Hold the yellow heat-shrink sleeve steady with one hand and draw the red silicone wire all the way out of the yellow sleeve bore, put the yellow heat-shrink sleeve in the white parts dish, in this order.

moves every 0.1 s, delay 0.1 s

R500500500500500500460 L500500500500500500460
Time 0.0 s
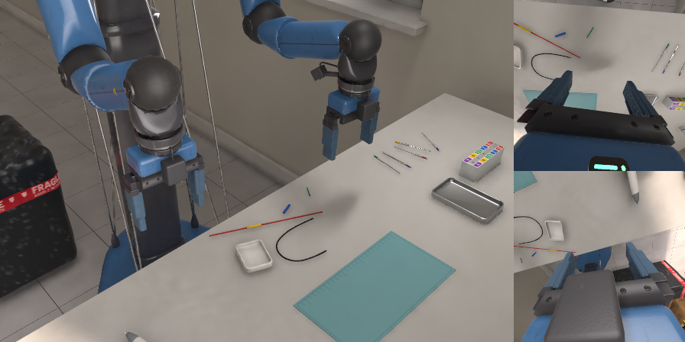C536 R464642418500600500418500442094e421608481 L547653482500600500581500558094e505610548

R503502504500497500460 L498502499500505500460
R508506511500492500460 L495505497500512500460
R514512519500486500500 L492508495500520500500
R519517525500481500500 L490511493500528500460
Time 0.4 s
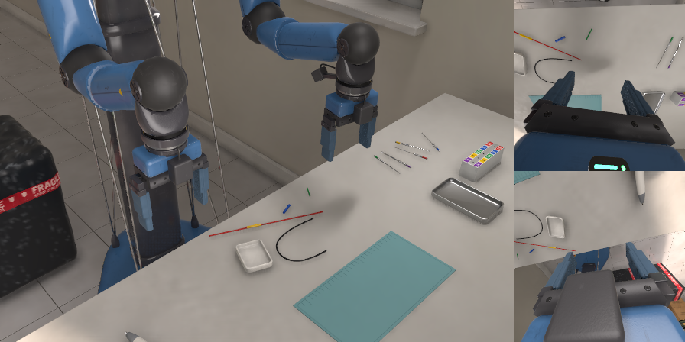C536 R467644421500600500424500435090e421608482 L546655481500600500588500547078e504610548

R521518528500479500460 L489513492500532500460
R522518529500479499460 L489514492500533500469
R522519529500479499500 L489514492500532500500
R522519529500478500500 L489514492500532500500
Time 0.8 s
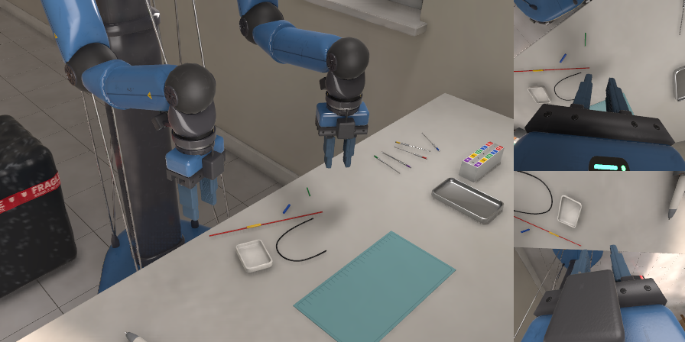C536 R476652433500600500448500415032e421610488 L541661478500600501600500501026e503610547

R522519529500478500500 L490515492499533500500
R522519529500478500500 L491516494499532500500
R521519528500479500500 L491517495500532500500
R520521527501479499500 L493517495500532500500
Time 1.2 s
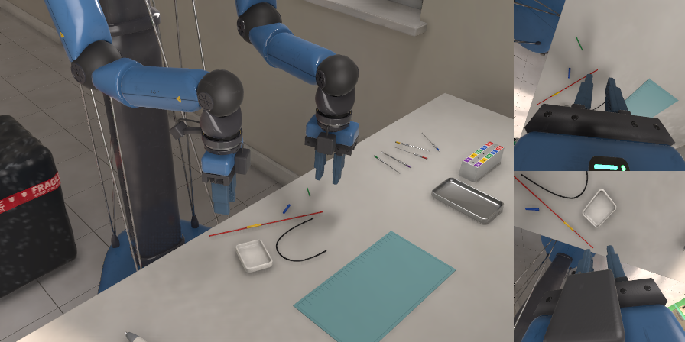C536 R486661446499600499479499402028e422611493 L536668474500600500588500453026e502610546

R520524526501479499500 L495517496500533500500
R519526524500478500500 L496518497500533500500
R515526520500480500500 L497517498499530500500
R511525515500483499500 L497515498499526500500
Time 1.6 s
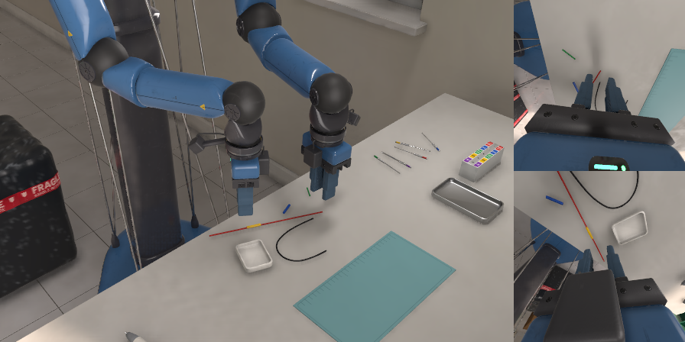C536 R495672457499600500512500401028e425611496 L534676473500600500555500417026e501610545

R508520511500487499500 L498511499500520500500
R505514507500491499500 L499507499500513500500
R503508504500495500500 L499504499500507500500
L499502500500503500500
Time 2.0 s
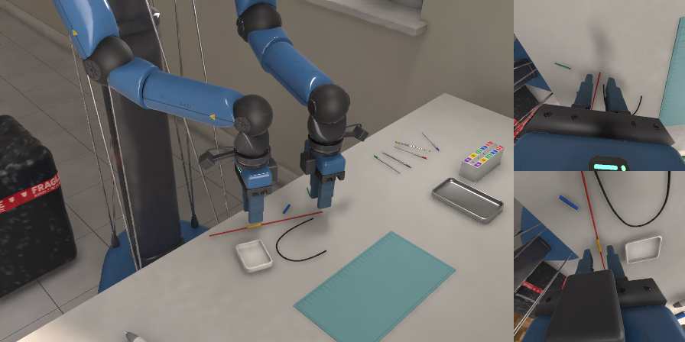C536 R498680461500600500529500404028e427610497 L533680472500600500531500405026e501610544

hold
hold
R499500500
R500505500 L500504500
R500510500 L500510500
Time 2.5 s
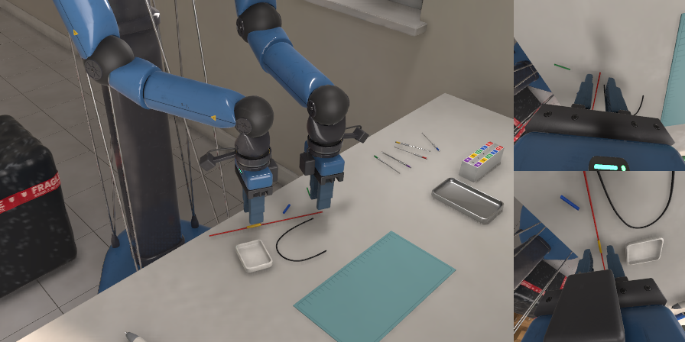C536 R498681461500600500530500405028e427610497 L533681472500600500530500405026e501610544

R500513500 L500513500
R501513500 L500514500
R500511500 L500511500
R500507500 L500507501
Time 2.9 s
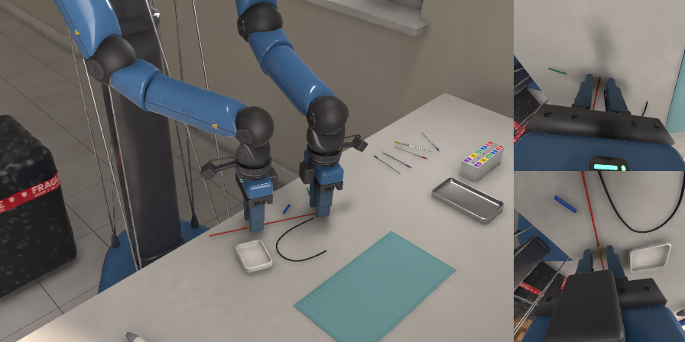C536 R498687461500600500530500405028e428610496 L533687472500600500530500405026e502609543

R500503500 L500503501
hold
L500500500
R499500500500500500478 L500500500500500500474
hold
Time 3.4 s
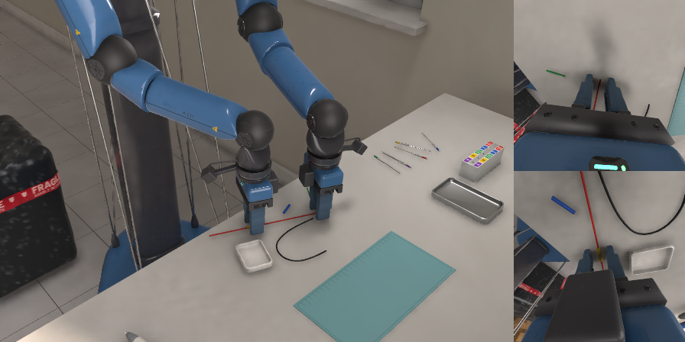C536 R498688461500600500530500405028e429610496 L533688472500600500530500405026e502609543

R500500500
hold
hold
hold
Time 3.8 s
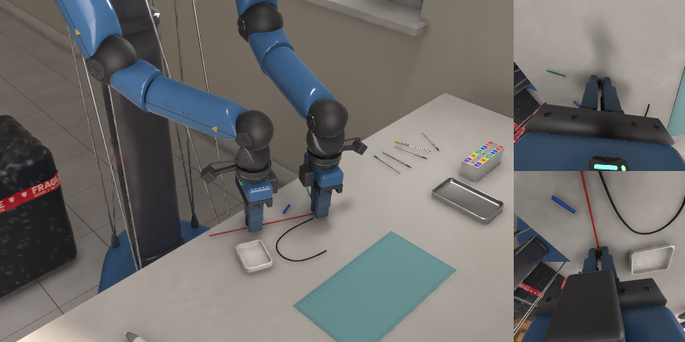C536 R498688461500600500530500405005e429610496 L534688472500600500530500405004e502609543

hold
hold
hold
L507498503
L515496505
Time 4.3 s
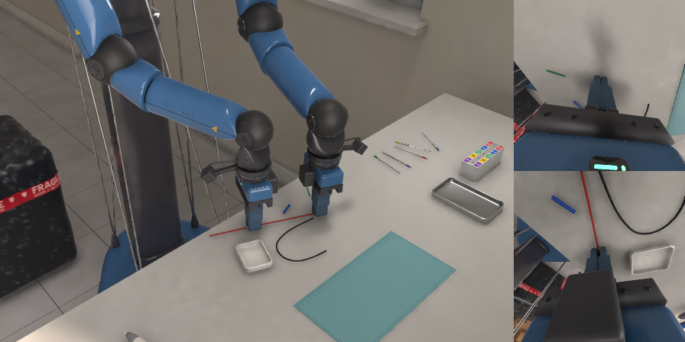C536 R498688461500600500530500405005e429610496 L534688472500600500530500405001e502609543

L524496507
L530497509
L533498510
L533498510
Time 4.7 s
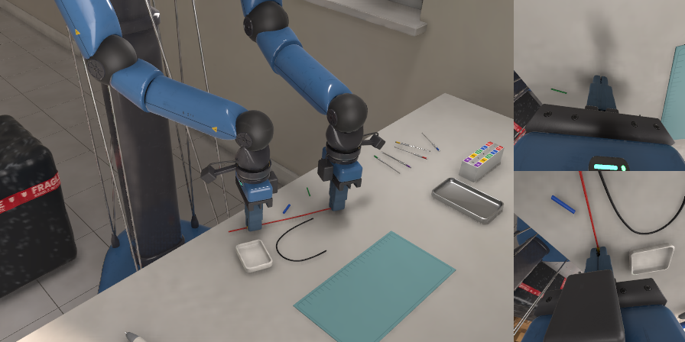C536 R498688461500600500530500405005e429610496 L545687476500600500530500405001e505609543

L533499511
L532500511
L528500509
L524501508
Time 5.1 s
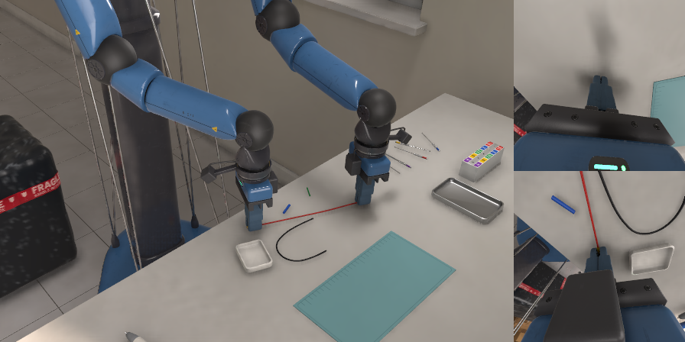C536 R498688461500600500530500405005e429610496 L559687481500600500530500405001e512607542

L518501505
L511501504
L505500502
hold
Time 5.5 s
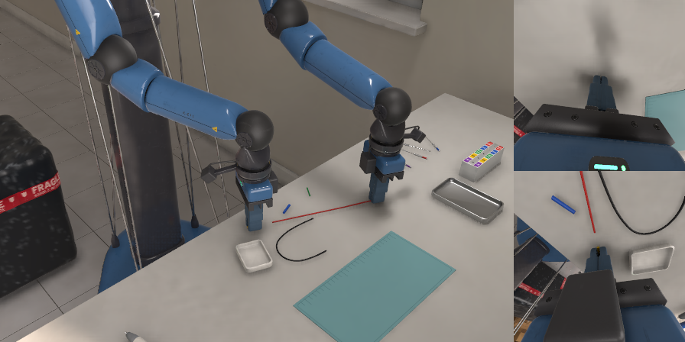C536 R498688461500600500530500405005e429610496 L566687483500600500530500405001e516605540

hold
hold
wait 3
R500492500 L500500500500500500515
R500484499
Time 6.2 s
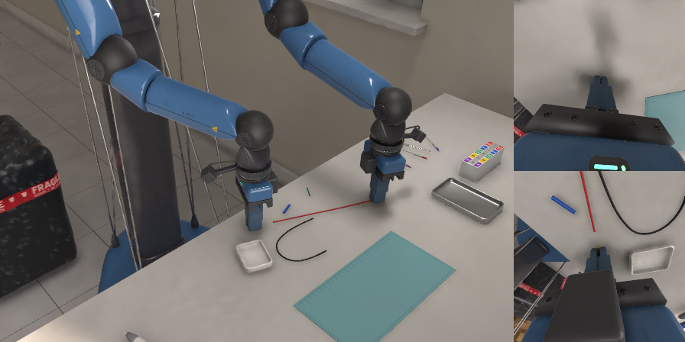C536 R498688461499600500530500405005e429610496 L566687483500600500530500405001e516605540

R500480493500499500500
R500479486
R501485477500499500500
R501494471500498500500 L500498500
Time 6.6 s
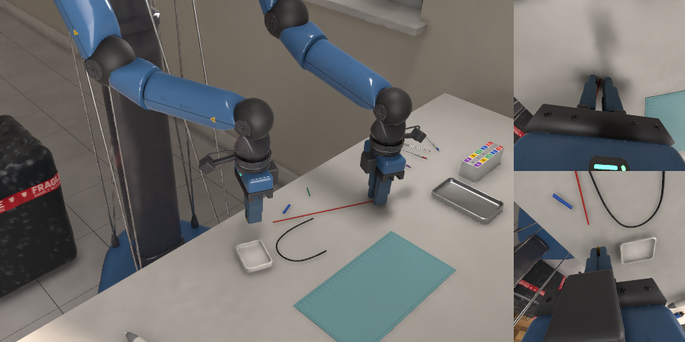C536 R498679457500600500531500405005e428610495 L566687483500600500530500405016e516605540

R500499468500498500500 L500488500
R500500468500498500500 L500475500
R500503473 L500466500
R499506480500499500500 L499464500
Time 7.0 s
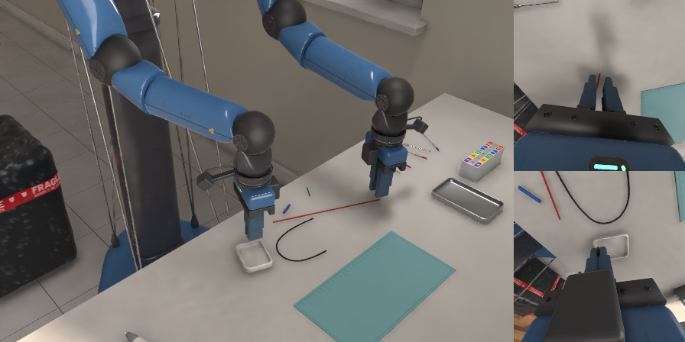C536 R498679443500600500534500406005e433607488 L566680482500600500530500405016e515606542

R500507487 L499472500
R500507493499499500500 L500481500
R500505497 L500490500
hold
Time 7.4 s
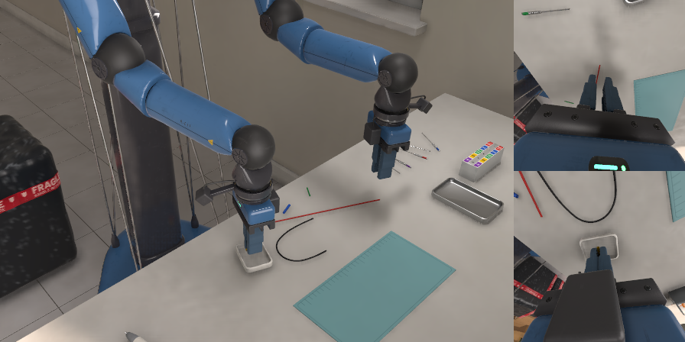C536 R498682438499600500535500406005e436604484 L566669482500600500530500405016e514607543

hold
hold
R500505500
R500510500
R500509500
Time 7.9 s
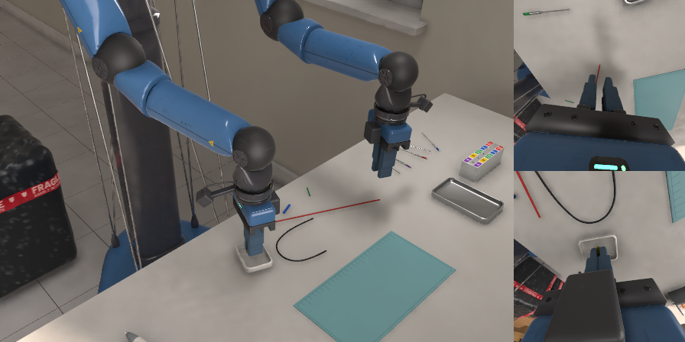C536 R498683438500600500535500406005e436604484 L566669482500600500530500405016e514607543

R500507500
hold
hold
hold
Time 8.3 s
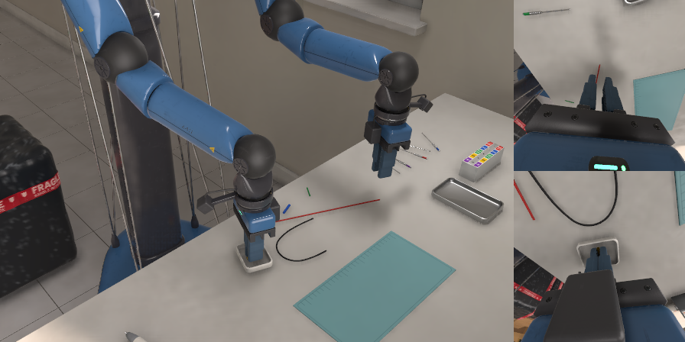C536 R498686438500600500535500406005e437603483 L566669482500600500530500405016e514607543

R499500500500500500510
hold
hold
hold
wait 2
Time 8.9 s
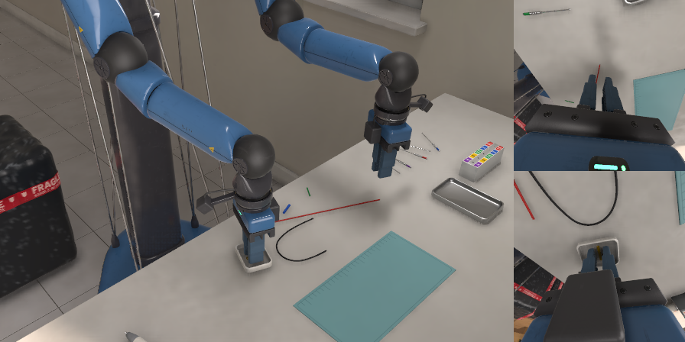C536 R498686438500600500535500406015e437603483 L566669482500600500530500405016e514607543

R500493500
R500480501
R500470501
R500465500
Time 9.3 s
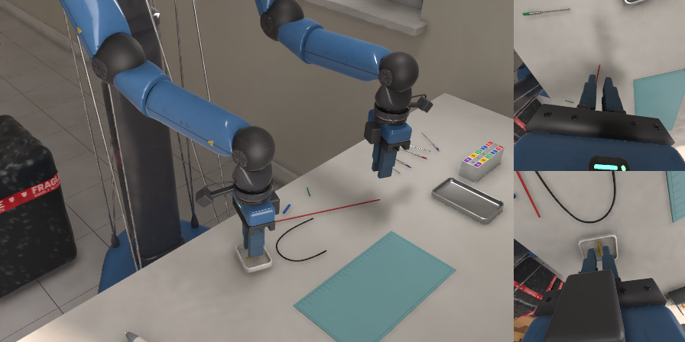C536 R498681438500600500535500406015e436604484 L566669482500600500530500405016e514607543

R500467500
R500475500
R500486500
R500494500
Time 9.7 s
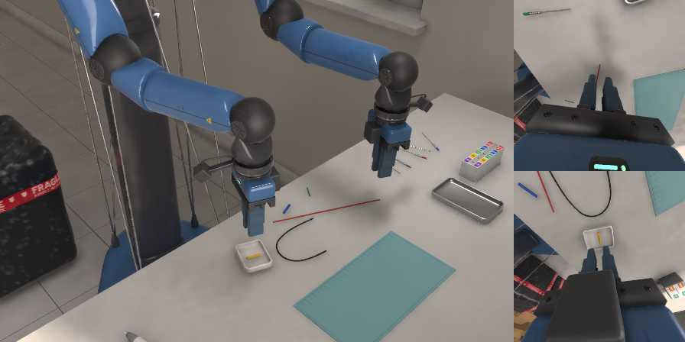C536 R498668438500600499535500406015e434605486 L566669483500600500530500405016e514607543

hold
hold
R500500500
hold
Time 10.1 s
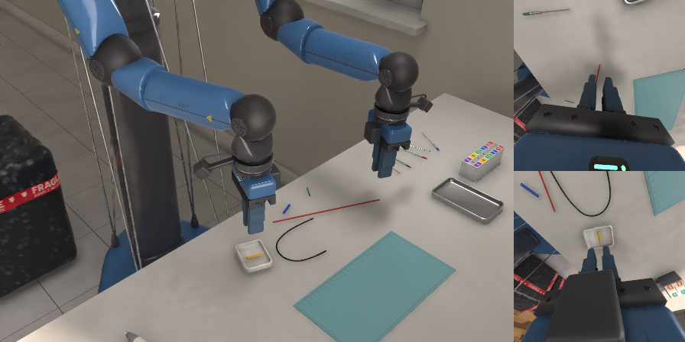C536 R498668438500600500535500406015e434605485 L566669482500600500530500405016e514607543

hold
hold
hold
hold
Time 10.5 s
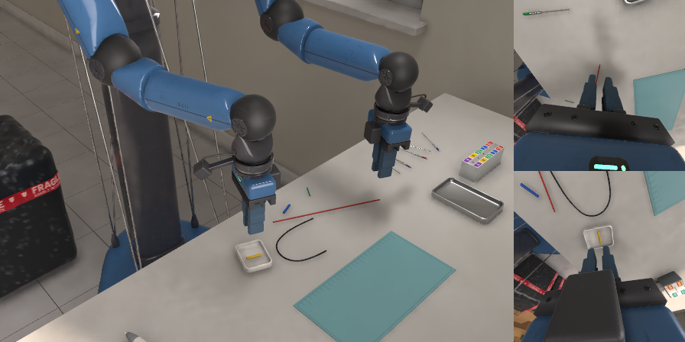C536 R498668438500600500535500406015e434605485 L566669482500600500530500405016e514607543

done
